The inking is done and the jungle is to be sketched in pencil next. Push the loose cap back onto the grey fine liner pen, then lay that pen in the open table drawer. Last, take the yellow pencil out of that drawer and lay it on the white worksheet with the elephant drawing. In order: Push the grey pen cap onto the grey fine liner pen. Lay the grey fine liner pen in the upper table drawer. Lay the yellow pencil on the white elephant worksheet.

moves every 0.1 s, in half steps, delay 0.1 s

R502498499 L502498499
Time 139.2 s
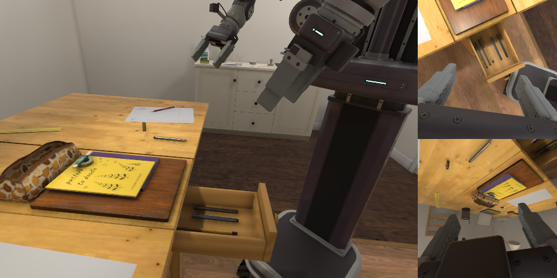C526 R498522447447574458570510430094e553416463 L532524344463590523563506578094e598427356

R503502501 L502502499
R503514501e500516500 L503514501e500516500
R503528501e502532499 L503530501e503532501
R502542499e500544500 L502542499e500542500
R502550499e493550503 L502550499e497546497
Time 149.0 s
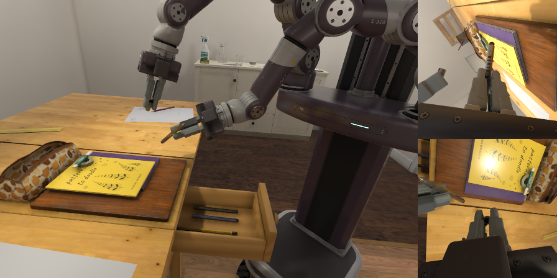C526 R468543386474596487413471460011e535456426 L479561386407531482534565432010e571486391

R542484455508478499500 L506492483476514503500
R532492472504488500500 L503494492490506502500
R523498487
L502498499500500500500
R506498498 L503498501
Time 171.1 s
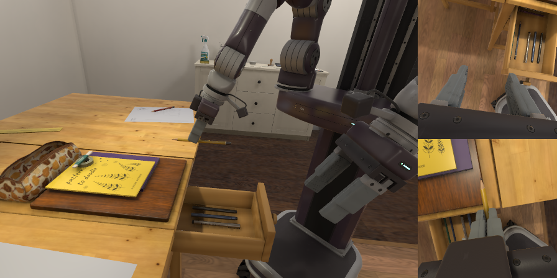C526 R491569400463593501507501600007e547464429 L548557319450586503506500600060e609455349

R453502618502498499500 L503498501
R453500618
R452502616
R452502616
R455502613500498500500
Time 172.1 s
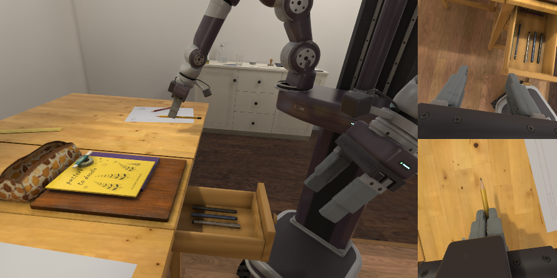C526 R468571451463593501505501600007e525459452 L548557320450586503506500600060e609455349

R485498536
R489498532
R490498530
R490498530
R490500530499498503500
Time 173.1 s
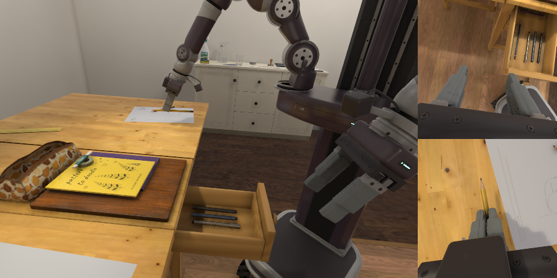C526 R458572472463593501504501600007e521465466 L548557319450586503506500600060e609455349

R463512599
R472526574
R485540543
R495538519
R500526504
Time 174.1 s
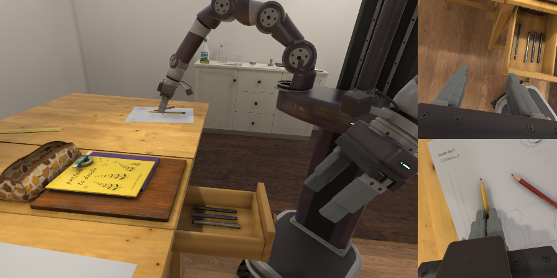C526 R449582491463593501503500600007e515478476 L548557320450586503506500600060e609455349

hold
hold
R504496498
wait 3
R504502498
R504508498
R503514497
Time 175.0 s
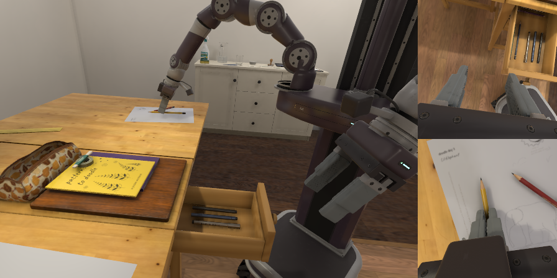C526 R450583491463593501503500600007e515478476 L548557320450586503506500600060e609455349

R503518497
R504516498
R502512499
R502506499
R504504498
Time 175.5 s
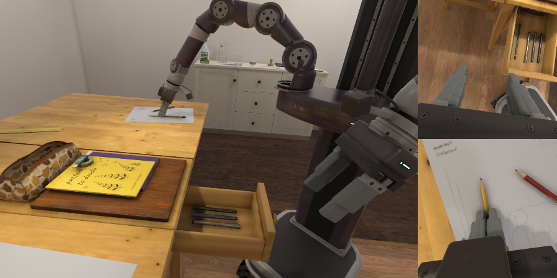C526 R450587491463593501503500600007e514481476 L548557320450586503506500600060e609455349

hold
hold
hold
R502502499498500501515
R502500499
R504498500
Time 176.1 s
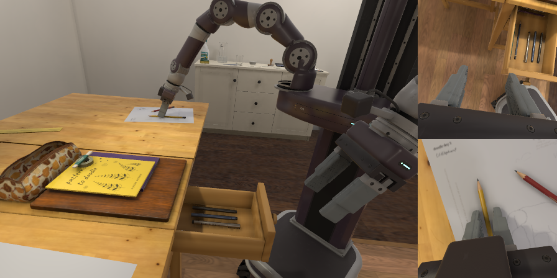C526 R450587491462593501503501600021e514481476 L548557320450586503506500600060e609455349

hold
hold
R502490499
R502480499
R504460500
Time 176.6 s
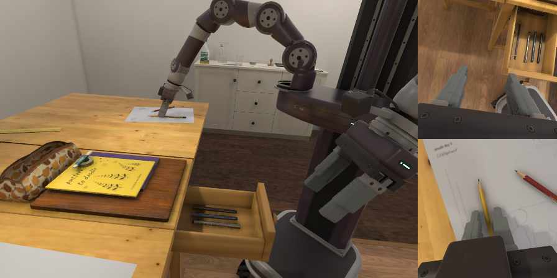C526 R450585491462593500503501600022e515480476 L548557320450586503506500600060e609455349

R511442500502500499538
R530428499
R549422498
R562418499
R564422498
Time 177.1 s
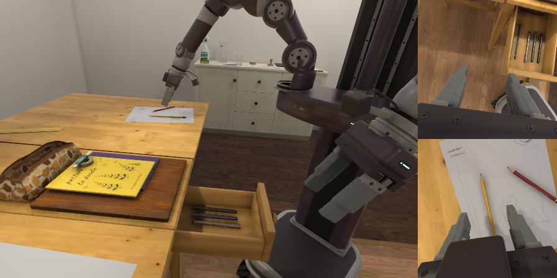C526 R459567491462592501503500600060e525464474 L548557320450586503506500600060e609455349

R555434497
R540452499
R523474499
hold
hold
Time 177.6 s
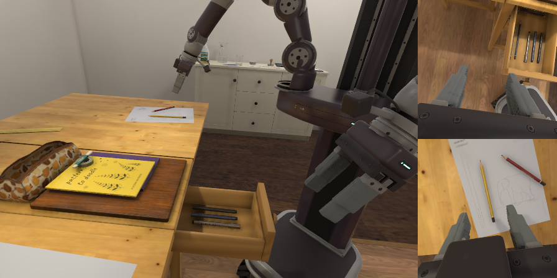C526 R468557490462593501503500600060e534455471 L548557320450586503506500600060e609455349

hold
hold
hold
hold
hold
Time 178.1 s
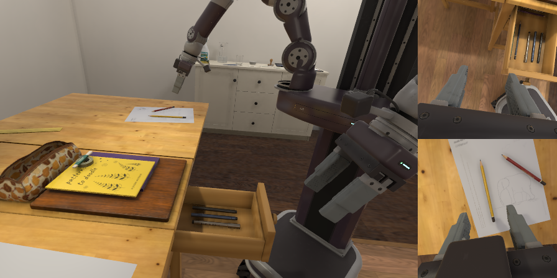C526 R467557490463593501503500600060e534455472 L548557320450586503506500600060e609455349

hold
hold
hold
hold
hold
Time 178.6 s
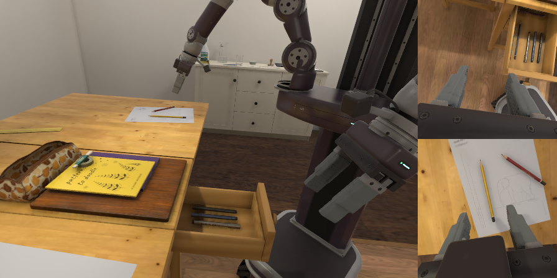C526 R467557490463593501503500600060e534455472 L548557320450586503506500600060e609455349

done
